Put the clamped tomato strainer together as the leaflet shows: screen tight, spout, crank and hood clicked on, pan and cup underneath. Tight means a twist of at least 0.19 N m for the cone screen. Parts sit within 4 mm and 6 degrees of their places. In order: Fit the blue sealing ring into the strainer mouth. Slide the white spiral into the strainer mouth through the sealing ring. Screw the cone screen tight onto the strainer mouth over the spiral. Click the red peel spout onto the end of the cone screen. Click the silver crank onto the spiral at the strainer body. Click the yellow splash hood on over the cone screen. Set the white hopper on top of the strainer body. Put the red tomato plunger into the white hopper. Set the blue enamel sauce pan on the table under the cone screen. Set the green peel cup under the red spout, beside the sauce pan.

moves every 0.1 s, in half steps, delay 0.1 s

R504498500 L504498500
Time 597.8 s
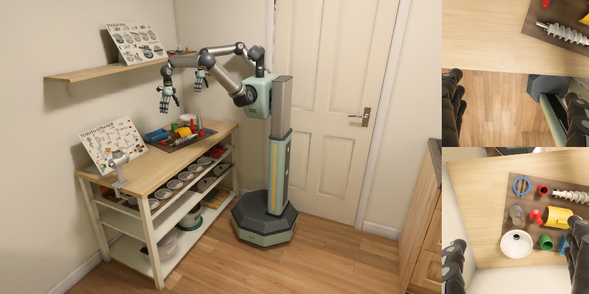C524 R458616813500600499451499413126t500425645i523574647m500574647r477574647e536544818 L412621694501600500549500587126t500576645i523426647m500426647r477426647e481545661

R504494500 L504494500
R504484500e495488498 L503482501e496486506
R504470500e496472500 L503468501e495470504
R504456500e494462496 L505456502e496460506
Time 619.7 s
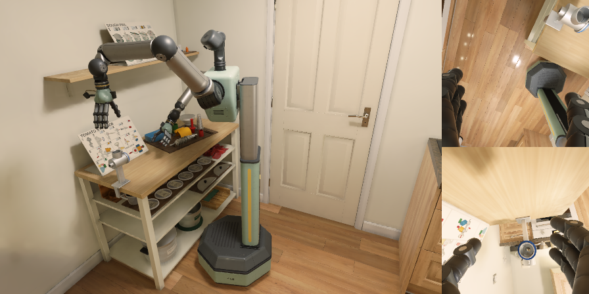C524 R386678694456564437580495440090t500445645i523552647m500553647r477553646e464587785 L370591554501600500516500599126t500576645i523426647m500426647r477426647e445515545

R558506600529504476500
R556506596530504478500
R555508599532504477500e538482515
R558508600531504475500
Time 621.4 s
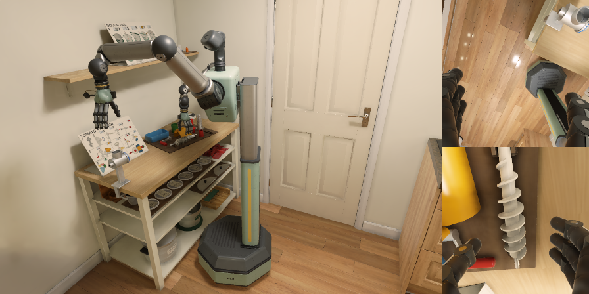C524 R420683752490599490572500431090t500445645i523552647m500553647r477553646e483577792 L370591554501600500516500599126t500576645i523426647m500426647r477426647e445515545

R491536499t500506500i500494500m500495500r500494500
R496554500t500509500i500491500m500492500r500491500
R499564498t500510500i500495500m500489500r500494500
R502556499i500495500m500495500r500495500
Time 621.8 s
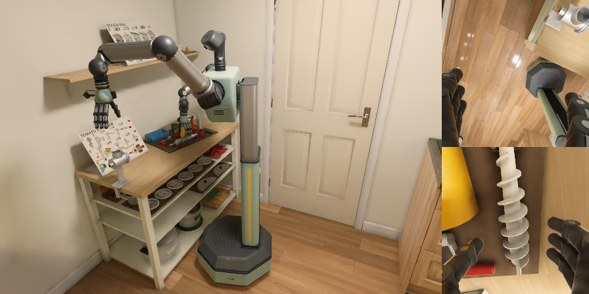C524 R418693752491599490572500431078t500451645i523546646m500547647r477546646e477581791 L370591554501600500516500599126t500576645i523426647m500426647r477426647e445515545

R503538501i500495500m500495500r500495500
R503518501t500496500i500498500m500499500r500498500
R502504499t500501500i500496500m500496500r500496500
Rt500499500i500499500m500499500r500499500
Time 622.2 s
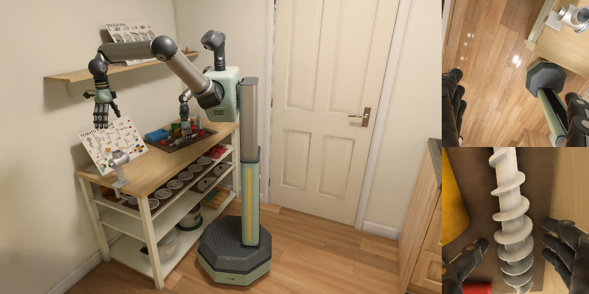C524 R418700752491599490572500431070t500455645i523542646m500542647r477542646e476583790 L370591554501600500516500599126t500576645i523426647m500426647r477426647e445515545

Rt500503500i500499500m500499500
Rt500505500i500498500m500498500r500497500
Rt500502500i500497500m500497500
Rt500504500i500494500m500494500r500494500
Rt500507500i500491500m500491500r500491500
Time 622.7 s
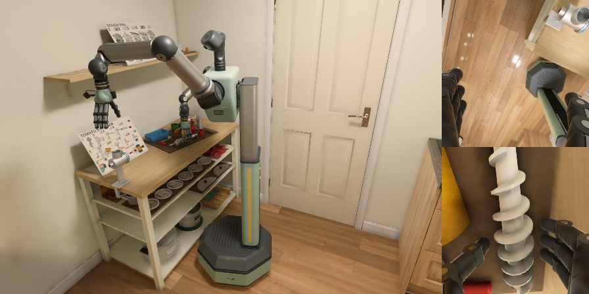C524 R418700752490599490572500431063t500458645i523538647m500538647r477538646e476583790 L370591554501600500516500599126t500576645i523426647m500426647r477426647e445515545

Rt500510500i500489500m500489500r500489500
Rt500512500i500488500m500488500r500488500
Rt500512500i500488500m500488500r500488500
Rt500512500i500488500m500501500r500488500
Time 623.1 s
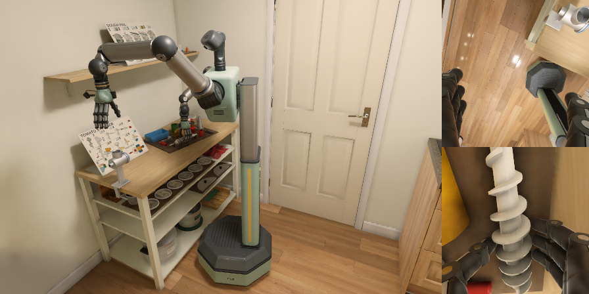C524 R418700752491599490572500431040t500469645i523525647m500527647r477526647e476583790 L370591554501600500516500599126t500576645i523426647m500426647r477426647e445515545

Rt500513499i500499500r500501500
Rt500503499i500498499m500496499r500497499
Rt500512496i500492497m500489498r500491497
Rt500520492i500484495m500484496r500483495
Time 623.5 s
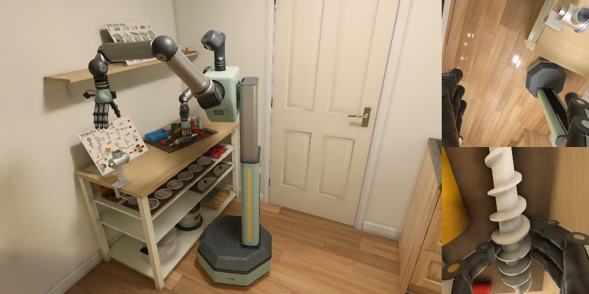C524 R418700752491599490572500431034t500474645i523525647m500527647r477526647e476583790 L370591554501600500516500599126t500576645i523426647m500426647r477426647e445515545

Rt500525489i500482494m500483495r500481494
Rt500525489
Rr500483495
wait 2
R500478500
R499456496500500500500
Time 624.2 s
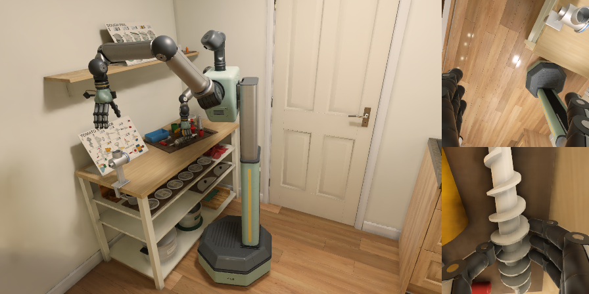C524 R418700752491599490572500431033t500475645i523523647m500526647r477524647e476583790 L370591554501600500516500599126t500576645i523426647m500426647r477426647e445515545

R492430484499500498500
R483414468497500497500
R470412443493500494500
R462422423492500490500
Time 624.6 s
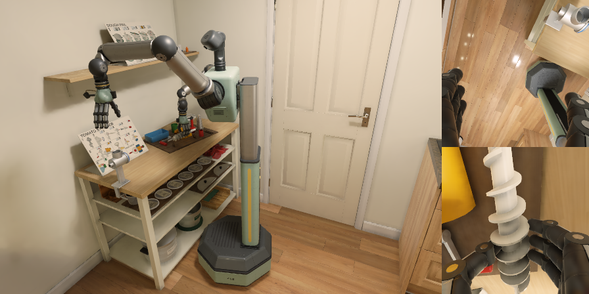C524 R415685747492599488572497431033t500475645i523523646m500525647r477523647e475578790 L370591554501600500516500599126t500576645i523426647m500426647r477426647e445515545

R453430411491498488500
R452434409489498489500e421470462
R452434409489500489500i500484495r500486495e420468454
R456434412490500491500e425470450
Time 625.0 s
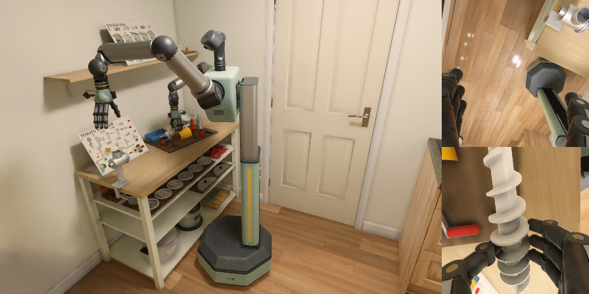C524 R405670727500598481572486432033t500475645i523523646m500525647r477523647e458571782 L369591554501600500516500599126t500576645i523426647m500426647r477426647e445515545

R460438417490500491500
R463446426491500493500
R473460446493498494500
R483474468494498496500
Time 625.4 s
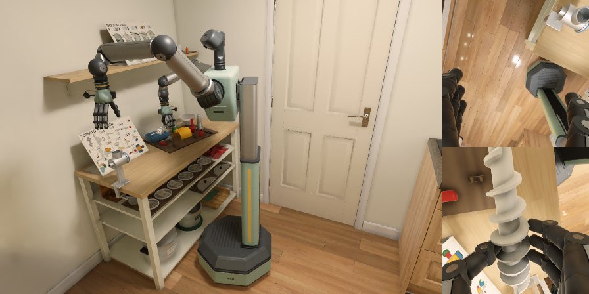C524 R397657710507596474571477434033t500475645i523523646m500525647r477522646e446567772 L370591553501600500516500599126t500576645i523426647m500426647r477426647e445514545

R492486486
hold
hold
hold
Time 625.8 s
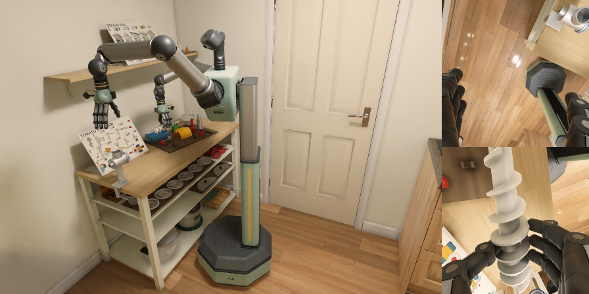C524 R395655707509596472571475435033t500475645i523523646m500525647r477522646e445566771 L370591553501600500516500599126t500576645i523426647m500426647r477426647e445514545

B500500501
B502504510
B505511527
B509518544
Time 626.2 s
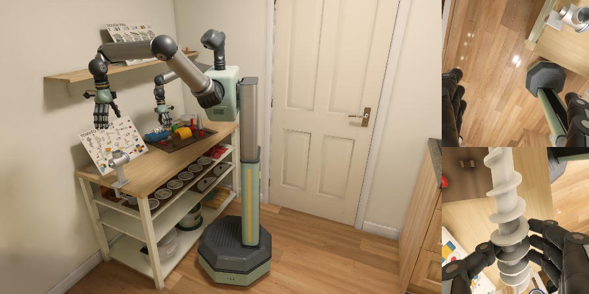C524 R393655704509596472573475436033t500475645i523523646m500525647r477522646e439567767 L371591550500600500514500599126t500576645i523426647m500426647r477426647e448514541

B511523555
B511525558
B510524555
Rr500488497 B509519545
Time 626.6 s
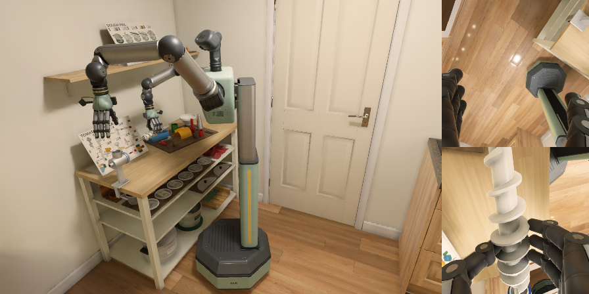C524 R378655673514596475582475449033t500475645i523523646m500525647r477522646e414567743 L382592517501600501497499600126t500576645i523426647m500426647r477426647e461514521

B506511529
B502504512
hold
hold
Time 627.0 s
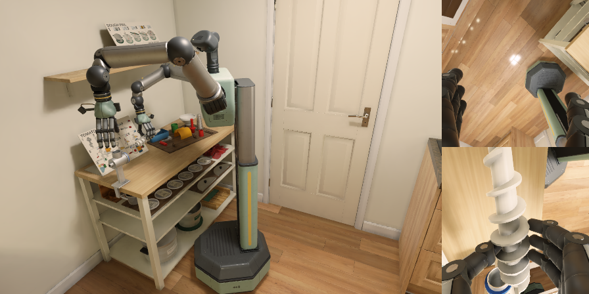C524 R375655659515596476586475455033t500475645i523523646m500525647r477522646e407566736 L391591504500600501490499600126t500576645i523426647m500426647r477426647e466514516

hold
hold
hold
hold
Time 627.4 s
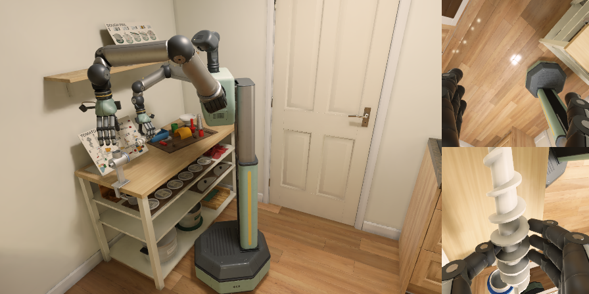C524 R375655660515596475586475455033t500475645i523523646m500525647r477522646e407567735 L390591505501600500490500600126t500576645i523426647m500426647r477426647e466514516

hold
hold
hold
R494516502503500507500
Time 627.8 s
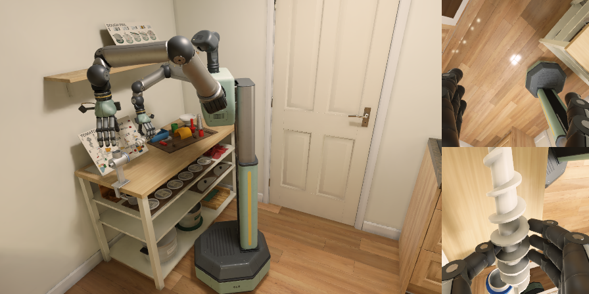C524 R375655660515596475586475455033t500475645i523523646m500525647r477522646e407566735 L390591505500600501490500600126t500576645i523426647m500426647r477426647e466514516

R487538501505502518500
R479562502508504527500
R471574498510504532500
R467552474507502525500
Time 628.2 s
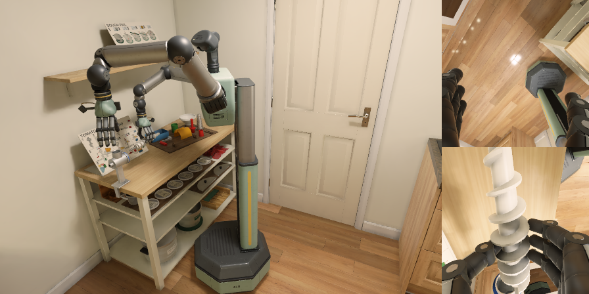C524 R370666660501598480588490453033t500475645i523523646m500525647r477522646e405572734 L390591505500600501490499600126t500576645i523426647m500426647r477426647e466514516

R462524452505502513500
R468506450
R481498462
R493496481
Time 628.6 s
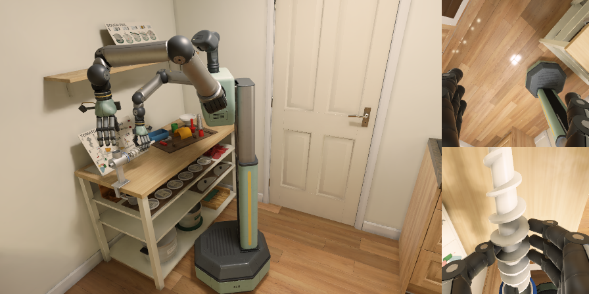C524 R362671651492598483587499451033t500475645i523523646m500525647r477522646e400574723 L390591505500600501490500600126t500576645i523426647m500426647r477426647e466514516

hold
hold
R501496504498500501500
hold
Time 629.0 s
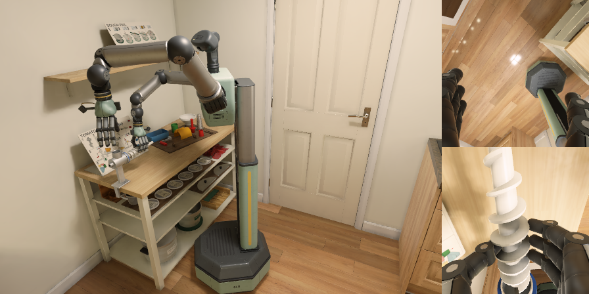C524 R362671649492598483587499451033t500475645i523523646m500525647r477522646e400574723 L390591505500600501490500600126t500576645i523426647m500426647r477426647e466514516

R499498496
R499498492e495496487
R498496490e494492483
R497496493e495498487
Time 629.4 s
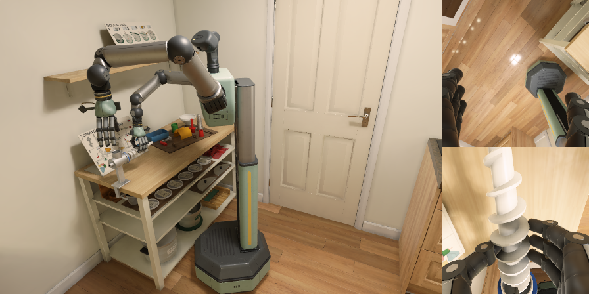C524 R361671648492598483587499451033t500475645i523523646m500525647r477522646e399573721 L390591505501600501490499600126t500576645i523426647m500426647r477426647e466514516

R497496493
R497498493
R495496491
R495498491
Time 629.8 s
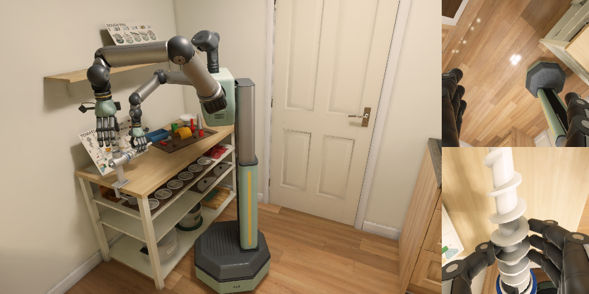C524 R360671646492598483587499451033t500475645i523523646m500525647r477522646e398574719 L390591505500600501490499600126t500576645i523426647m500426647r477426647e466514516

R496498491
R499498492
R497496493
R497496493
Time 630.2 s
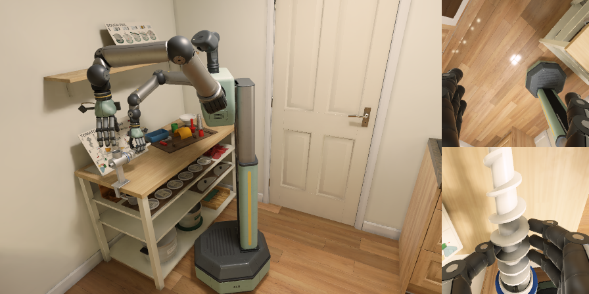C524 R359671644492598483587499451033t500475645i523523646m500525647r477522646e397574717 L390591505500600501490499600126t500576645i523426647m500426647r477426647e466514516

R497496493
R497498493
R496498491
R497498493
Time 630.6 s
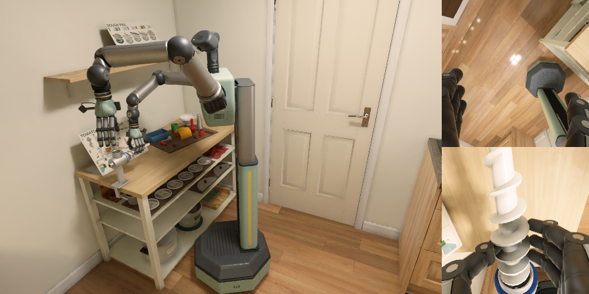C524 R358671641492598483587499451033t500475645i523523646m500525647r477522646e396574714 L390591505500600501490499600126t500576645i523426647m500426647r477426647e466514516

R497496493
R497496493
R497496493
R497498493
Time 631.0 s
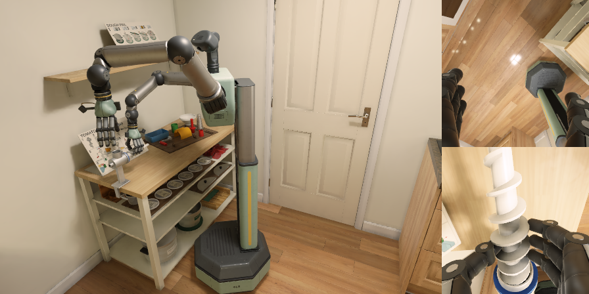C524 R356671639492598483587499452033t500475645i523523646m500525647r477522646e396574712 L390591505500600501490499600126t500576645i523426647m500426647r477426647e466514516

R495498491
R496496491
R497496493
R497496493
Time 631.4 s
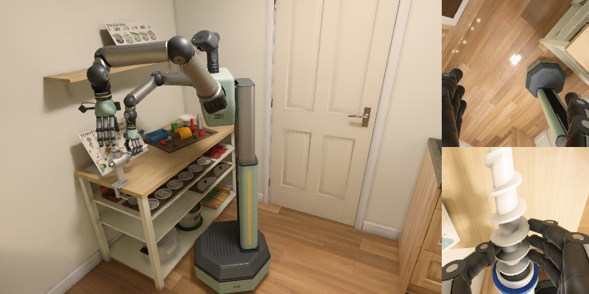C524 R355671637492598483587499452033t500475645i523523646m500525647r477522647e395574709 L390591505500600501490499600126t500576645i523426647m500426647r477426647e466514516

R497496493
R497496493
R495498493
R497498493
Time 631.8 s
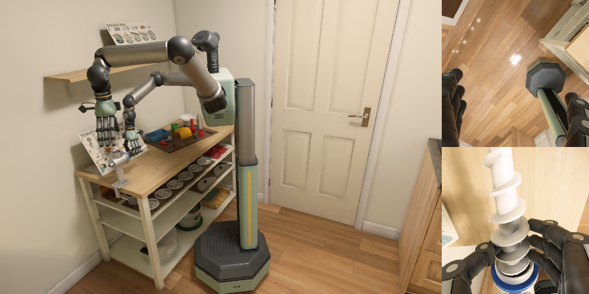C524 R354671635492598483587499451033t500475645i523523646m500525647r477522647e394575707 L390591505500600501490499600126t500576645i523426647m500426647r477426647e466514516

R499496496
hold
hold
Rt500519493i500488496m500488496r500490497
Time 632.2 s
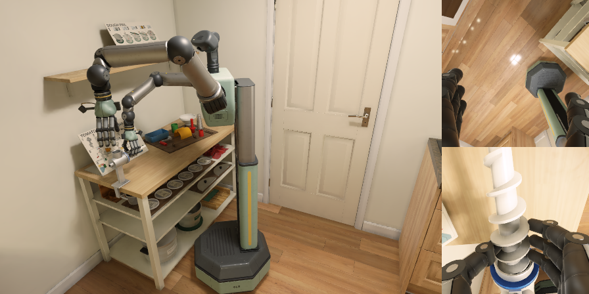C524 R353671634492598483587498452033t500474645i523523646m500525647r477523647e394575706 L390591505500600501490499600126t500576645i523426647m500426647r477426647e466514516

Rt500507498i500496499m500496499r500497499
Rt500499500i500501500m500501500r500501500
hold
Ri500501500m500501500r500501500
R503500503t500499500m500501500r500501500
Rt500497500i500503500m500503500r500503500
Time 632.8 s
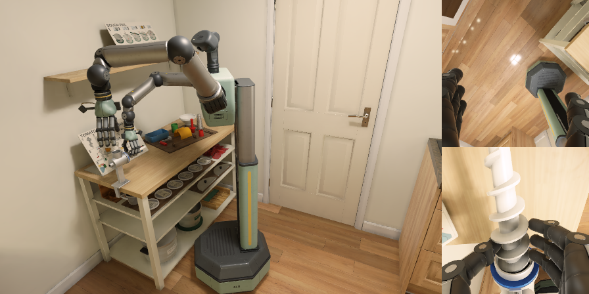C524 R353671634492598483587499451036t500473645i523525647m500527647r477524647e394575706 L390591505500600501490499600126t500576645i523426647m500426647r477426647e466514516

Rt500493500i500507500m500506500r500508500
Rt500490500i500510500m500508500r500510500
Rt500490500i500510500m500509500r500511500
hold
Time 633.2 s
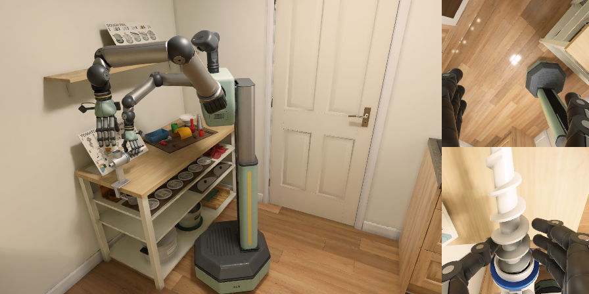C524 R353671634492598483587499451050t500466645i523533647m500533647r477532647e394575706 L390591505500600501490499600126t500576645i523426647m500426647r477426647e466514516

hold
hold
hold
R503498503
R509498514
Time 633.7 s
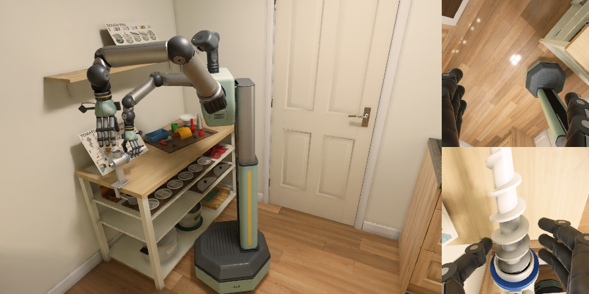C524 R353671634492598483587499451059t500461645i523538647m500538647r477538647e394575706 L390591505500600501490499600126t500576645i523426647m500426647r477426647e466514516

R515498528
R522500541
R526500546
R524500540
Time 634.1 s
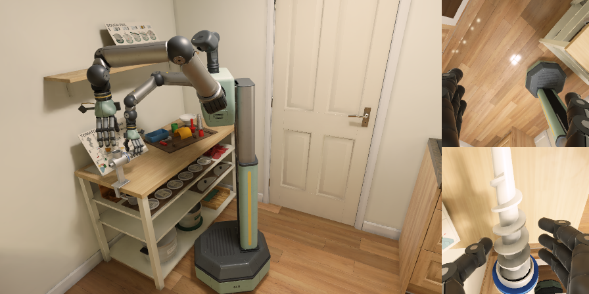C524 R357671640492598483587499451060t500461645i523538647m500538647r477538647e397575715 L390591505500600501490499600126t500576645i523426647m500426647r477426647e466514516

R520500529
R512500515
R504500505
hold
